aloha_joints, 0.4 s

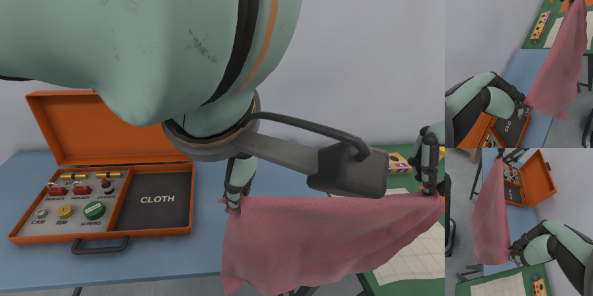R joints 88 117 -43 131 158 -92 27, 312 -282 294, -13 -12 -98, 69 70 -17, 0, tips 12 34 105, 19 43 106, 3 41 105. L joints 127 44 -65 121 134 -104 117, 310 -35 294, -15 7 -99, -90 41 17, 0, tips 13 -33 104, 19 -42 106, 3 -41 105. Torso joints 219. Base. Camera 163 -8 492, 77 -6 -64, -6 -100 1
[2.222, 0.770, -1.129, 2.107, 2.332, -1.823, 2.047, 0.00, 0.013, -0.033, 0.104, 0.019, -0.042, 0.106, 0.003, -0.041, 0.105, 1.528, 2.035, -0.750, 2.280, 2.752, -1.600, 0.477, 0.00, 0.012, 0.034, 0.105, 0.019, 0.043, 0.106, 0.003, 0.041, 0.105, 0.219, 0.000, 0.000, 0.000]

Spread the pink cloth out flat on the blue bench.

[2.011, 0.712, -1.219, 2.213, 2.036, -1.765, 2.101, 0.00, 0.018, -0.067, 0.083, 0.014, -0.017, 0.090, 0.005, -0.028, 0.097, 1.381, 2.050, -0.946, 2.406, 2.411, -1.229, 0.296, 0.00, 0.018, 0.070, 0.082, 0.014, 0.018, 0.091, 0.004, 0.028, 0.098, 0.220, 0.000, 0.000, 0.000]
